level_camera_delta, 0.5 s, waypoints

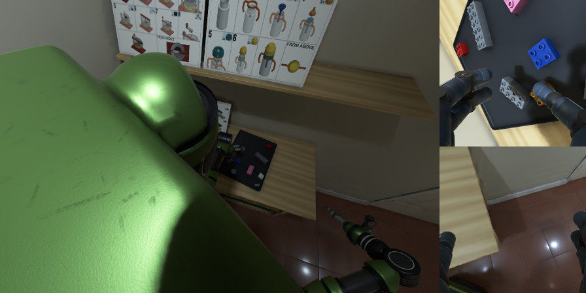R 586 751 59, 43 76 49, 83 -13 -54, 126, tips 0 -75 146, 12 74 147, -12 74 147. L 116 868 464, 64 74 20, -71 67 -21, 45, tips 0 32 145, 12 -31 147, -12 -31 146. Base. Head 58 59. Camera 1805, 0 86 51, 100 0 0

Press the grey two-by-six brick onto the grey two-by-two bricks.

R500500500500500500500 L570501502539614521499t500499499i500500500m500500500 B500500500
